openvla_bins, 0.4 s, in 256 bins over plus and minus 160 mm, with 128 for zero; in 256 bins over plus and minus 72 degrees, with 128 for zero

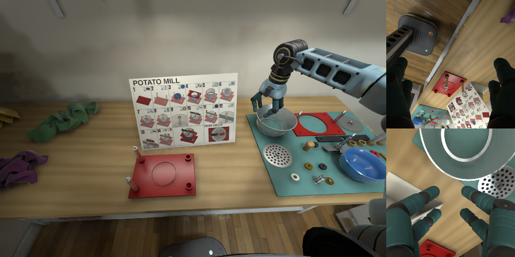R 284 -76 611, -1 66 75, 68 56 -48, 28, tips 19 -22 131, 19 22 131, -19 22 131, -19 -22 131. L -498 135 213, 20 54 81, -51 -65 56, 112, tips 19 66 131, 19 -66 131, -19 -66 131, -19 66 131. Base. Camera 1411, 0 -65 -76

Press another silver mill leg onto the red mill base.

135 125 131 128 129 130 66 128 128 128 128 128 128 128 128 128 128 128 128 128 128 128 128 128 128 255 128 128 128 128 128 128 128 128 128 128 128 128 128 128 128
